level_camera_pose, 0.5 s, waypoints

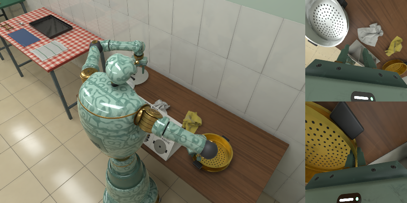R 263 1412 852, -4 99 13, -97 0 -26, 8. L -106 1087 1352, -1 100 -1, 98 1 -21, 41. Base. Camera 1462, -1 72 69, 100 1 0
R566853463496599513403500474008 L474772588499600499598501479041 B500500500

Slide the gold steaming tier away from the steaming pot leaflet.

R596853474497599513403500474000
